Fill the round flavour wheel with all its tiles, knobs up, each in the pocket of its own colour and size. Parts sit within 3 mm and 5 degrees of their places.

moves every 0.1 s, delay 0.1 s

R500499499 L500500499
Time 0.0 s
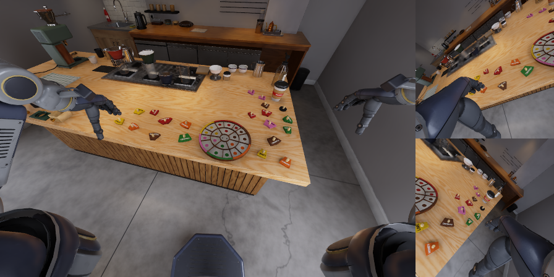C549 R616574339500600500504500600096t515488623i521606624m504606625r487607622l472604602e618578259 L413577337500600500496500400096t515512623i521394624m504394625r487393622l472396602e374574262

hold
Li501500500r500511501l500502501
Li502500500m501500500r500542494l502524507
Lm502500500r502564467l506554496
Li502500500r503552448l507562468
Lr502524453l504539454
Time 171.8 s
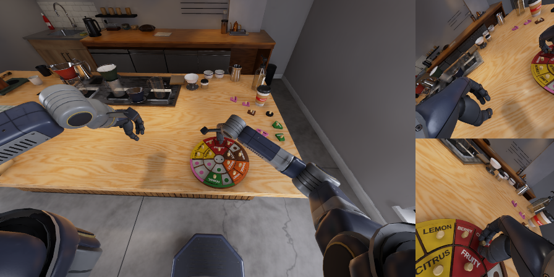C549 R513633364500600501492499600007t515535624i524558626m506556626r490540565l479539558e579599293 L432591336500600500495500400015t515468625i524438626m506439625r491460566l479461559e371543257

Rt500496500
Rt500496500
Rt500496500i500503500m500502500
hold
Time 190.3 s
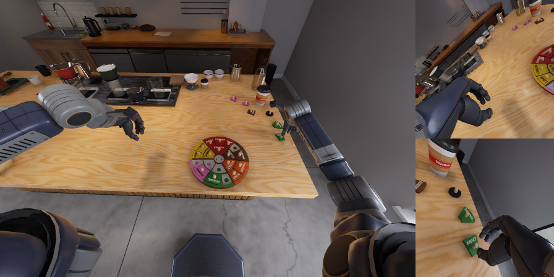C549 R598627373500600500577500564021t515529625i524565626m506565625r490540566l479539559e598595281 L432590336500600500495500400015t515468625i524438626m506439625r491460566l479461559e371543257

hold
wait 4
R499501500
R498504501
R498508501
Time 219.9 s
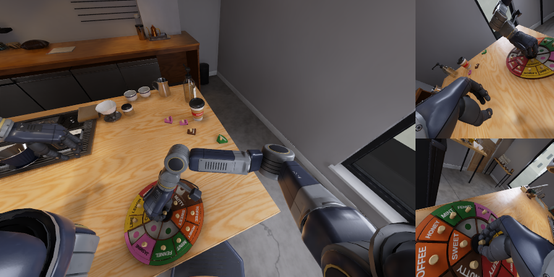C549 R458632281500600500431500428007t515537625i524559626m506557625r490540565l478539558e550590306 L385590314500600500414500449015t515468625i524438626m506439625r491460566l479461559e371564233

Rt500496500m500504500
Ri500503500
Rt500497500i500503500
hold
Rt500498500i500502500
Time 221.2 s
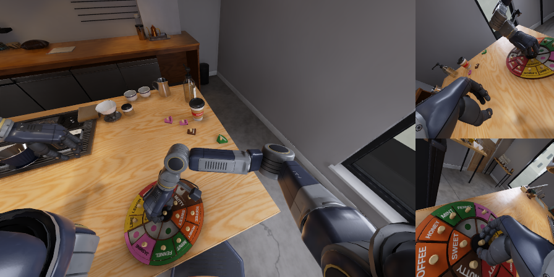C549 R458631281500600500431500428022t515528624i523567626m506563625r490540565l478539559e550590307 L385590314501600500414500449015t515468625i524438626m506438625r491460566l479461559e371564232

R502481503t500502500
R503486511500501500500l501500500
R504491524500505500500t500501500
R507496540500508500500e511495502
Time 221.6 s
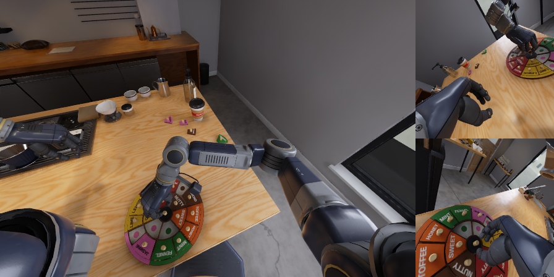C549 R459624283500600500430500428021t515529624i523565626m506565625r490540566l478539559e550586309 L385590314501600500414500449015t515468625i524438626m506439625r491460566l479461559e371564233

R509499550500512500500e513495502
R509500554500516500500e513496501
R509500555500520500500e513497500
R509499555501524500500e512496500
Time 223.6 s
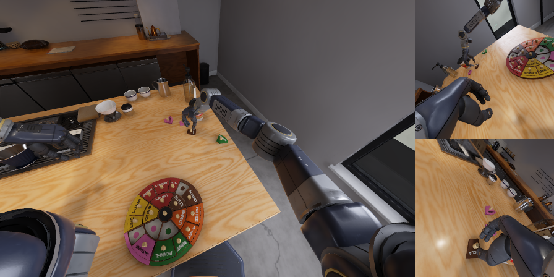C549 R474627386500600499416500554021t515529624i523565626m506565625r490540566l479539559e544573312 L385590313500600500414500449015t515468625i524438626m506439625r491460566l479461559e371564232

hold
R501499498
hold
R501499498
hold
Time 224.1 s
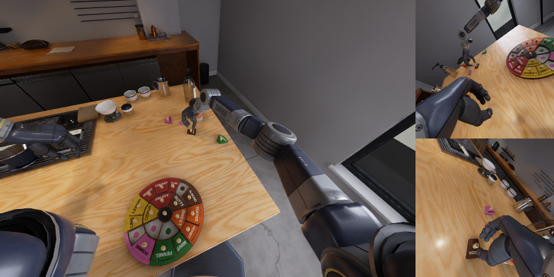C549 R474627386500600500416500554021t515529624i523565626m506565625r490540566l479539559e545574312 L385590313501600500414500449015t515468625i524438626m506438625r491460566l479461559e371564232

hold
hold
R501499498
R501498498
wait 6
R501502497
R501504497
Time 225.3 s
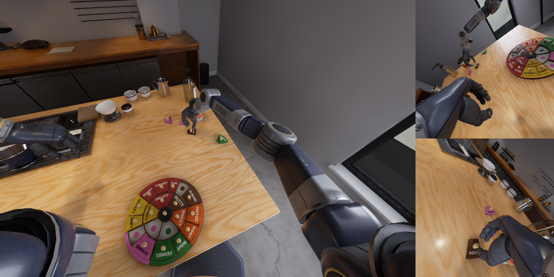C549 R474627386500600500416500554021t515529624i523565626m506565625r490540566l479539559e545574312 L385590313501600500414500449015t515468625i524438626m506438625r491460566l479461559e371564232

R501508497
R501510497
R501511497
R501510498
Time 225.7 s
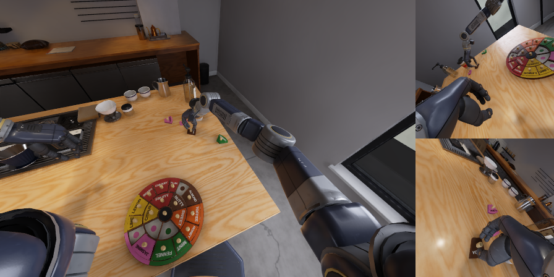C549 R474631385500600500416500554021t515529624i523565626m506565625r490540566l479539559e545575312 L385590313501600500414500449015t515468625i524438626m506438625r491460566l479461559e371564232

R501507499
R501503499
R501501498
hold
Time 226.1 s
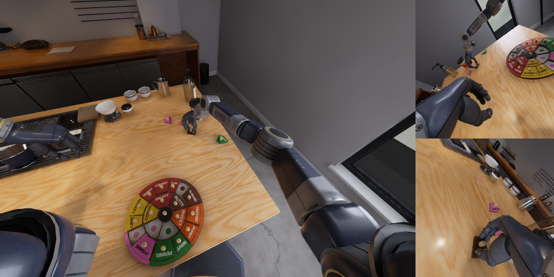C549 R473634385500600500416500554021t515529624i523565626m506565625r490540566l479539559e544577311 L385590313501600500414500449015t515468625i524438626m506438625r491460566l479461559e371564232

hold
Rt500504500i500495500m500496500
Rt500505500i500494500m500495500
Rt500505500i500494500m500495500
Rt500505500i500494500m500495500
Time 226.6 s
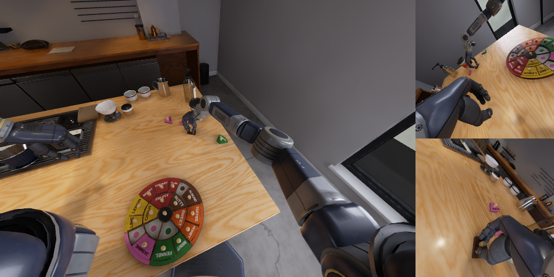C549 R473634385500600500416500554013t515533624i523560626m506561625r490540566l479539559e544577311 L385590313500600500414500449015t515468625i524438626m506438625r491460566l479461559e371564232

Rt500504500i500494500m500495500
Rt500502500i500493500m500495500
Rm500499500
Rt500502499i500499499
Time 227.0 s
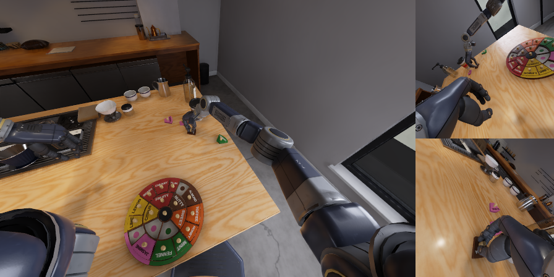C549 R473634385500600500416500554006t515535625i524554627m506556626r490540566l479539559e544577311 L385590313500600500414500449015t515468625i524438626m506438625r491460566l479461559e371564232

R501499498m500500499r500500499l500500499
R501496498m500499499
R501493499m500499499
R501486499
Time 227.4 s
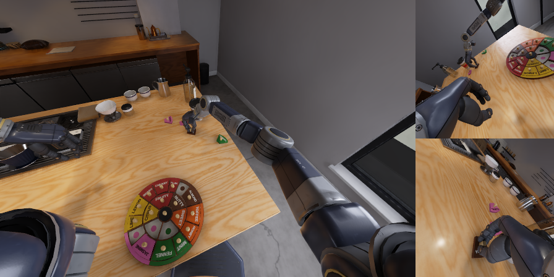C549 R473634385500600500416500554006t515535624i524555626m506557625r490540565l479539558e544577311 L385590313501600500414500449015t515468625i524438626m506438625r491460566l479461559e371564232

R501480498
R502478498
R502480498
R501484499
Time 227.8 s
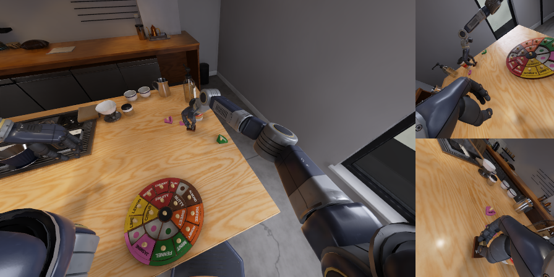C549 R474626385500600500416500554006t515535624i524555626m506557625r490540565l479539558e546574312 L385590313501600500414500449015t515468625i524438626m506438625r491460566l479461559e371564232

R501490499
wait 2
R501499498
hold
R501499497
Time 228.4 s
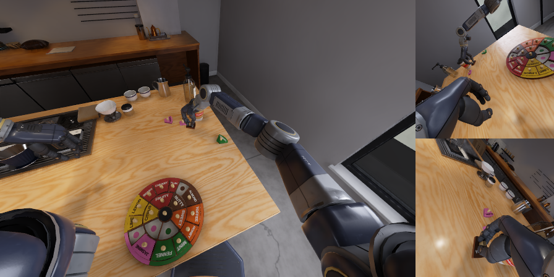C549 R473622385500600500416500554006t515535624i524555626m506557625r490540565l479539558e546572313 L385590313501600500414500449015t515468625i524438626m506438625r491460566l479461559e371564232

R501498491500498500500
R501497481500496500500e515501500
R501498465500492500500e526506498
R500499451500487500500e529511496
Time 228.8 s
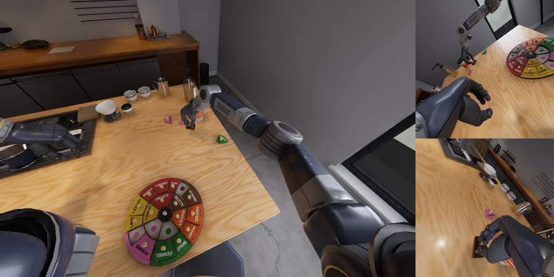C549 R473622381500600500414500552006t515535624i524555626m506557625r490540565l479539558e550573313 L385590313501600500414500449015t515468625i524438626m506439625r491460566l479461559e371564232

R499500443500482500500e526513494
R499499440499477500500e521513493
R499499440499473500500e514511494
R498500440499470500500e509511494
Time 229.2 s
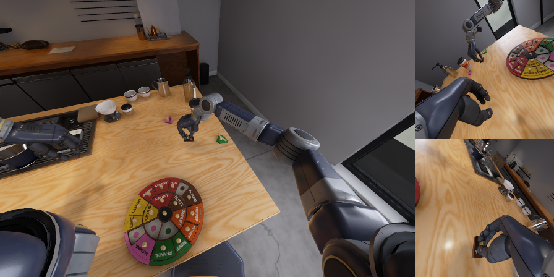C549 R472622358500600501404500527006t515535624i524555626m506557625r490540565l479539558e562578310 L385590313501600500414500449015t515468625i524438626m506438625r491460566l479461559e371564232

R499500440499469500500e505508496
R499499440499469500500e502507497
R499500440499472500500e499508497
R498502440499475500500e498509497
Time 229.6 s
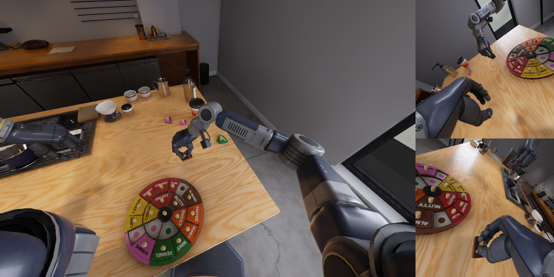C549 R471622332500600500402500482006t515535624i524555626m506557625r490540565l479539558e566582308 L385590314501600500414500449015t515468625i524438626m506438625r491460566l479461559e371564232

R499504443500479500500e497508497
R499505449499484500500e497508497
R500504464499490500500e497506498
R500503479499494500500e498504499
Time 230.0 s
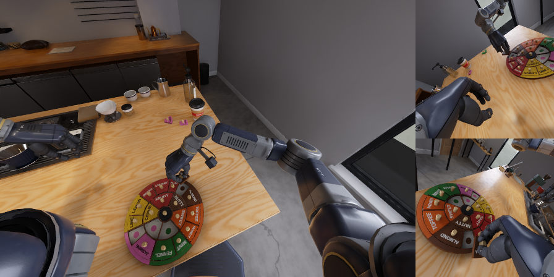C549 R470624307500600500412500452006t515535624i524555626m506557625r490540565l479539558e566586307 L385590314501600500414500449015t515468625i524438626m506438625r491460566l479461559e371564232

R500501491
hold
hold
hold
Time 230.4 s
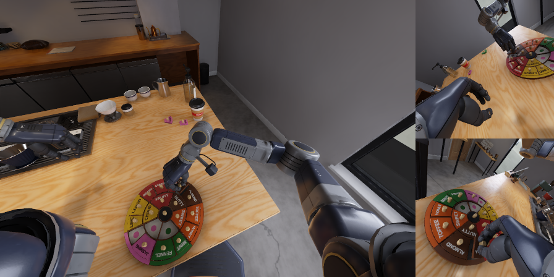C549 R470624302500600499415500447006t515535624i524555626m506557625r490540565l479539558e565587306 L385590314501600500414500449015t515468625i524438626m506438625r491460566l479461559e371564232

hold
hold
hold
R501500500
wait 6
R501501499
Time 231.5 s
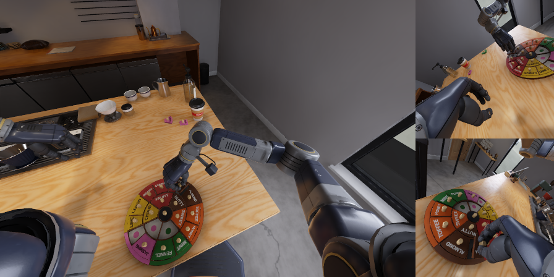C549 R470624302500600499415500447006t515535624i524555626m506557625r490540565l479539558e565587306 L385590314501600500414500449015t515468625i524438626m506438625r491460566l479461559e371564232

R501503499
R501506499
R501508499
R501509499
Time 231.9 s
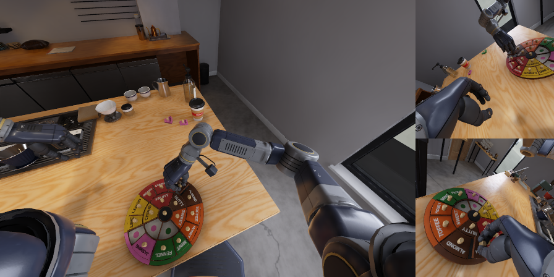C549 R470627302500600499415500447006t515535624i524555626m506557625r490540565l479539558e565588306 L385590314501600500414500449015t515468625i524438626m506438625r491460566l479461559e371564232

R501509499
R501508499
R501506499
R501505499
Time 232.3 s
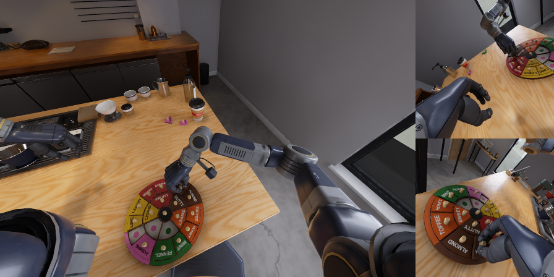C549 R470631302500600499415500447006t515535624i524555626m506557625r490540565l479539558e565590305 L385590314501600500414500449015t515468625i524438626m506439625r491460566l479461559e371564232

R501504499
R501503499
R501502499
hold
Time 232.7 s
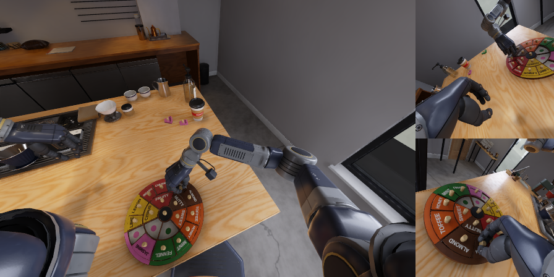C549 R470632302500600499415500447006t515535624i524555626m506557625r490540565l479539558e565591304 L385590314501600500414500449015t515468625i524438626m506438625r491460566l479461559e371564232

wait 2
Rt500501500m500499500
Rt500499500i500501500m500501500
Rt500498500i500503500m500502500
Rt500496500i500504500m500504500
Rt500496500i500504500
hold
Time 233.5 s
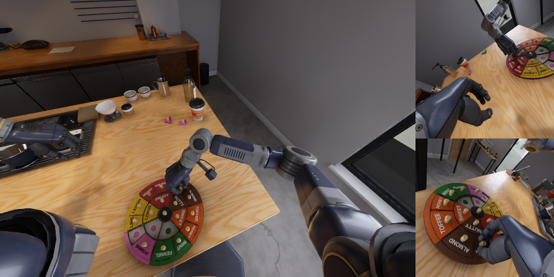C549 R470632302500600499415500447011t515533624i524557625m506560625r490540565l479539558e565591304 L385590314501600500414500449015t515468625i524438626m506438625r491460566l479461559e371564232

Rt500498500
hold
hold
R501492499 L508500502t500503500i500497500m500497500
R501483499 L517501506
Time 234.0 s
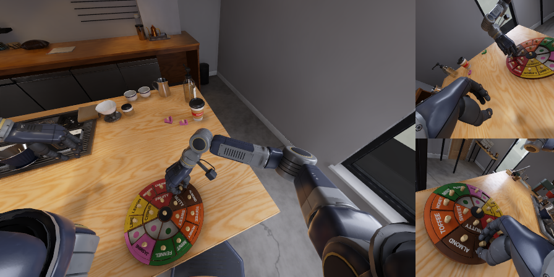C549 R470632302500600499415500447015t515531624i524559626m506561625r490540565l479539558e565591304 L385590314500600500414500449015t515468625i524438626m506438625r491460566l479461559e371564232

R501473499t500501500i500503500l500500501e499485508 L532503512500498500500
R502464499r500500501e500481509 L545505518500497500500e499501513
R509460501501504500500i500502500e507482506 L554508522500496501500e498501519
R518460504500511500500t500501500e518483503 L558511523500495500500e499502524
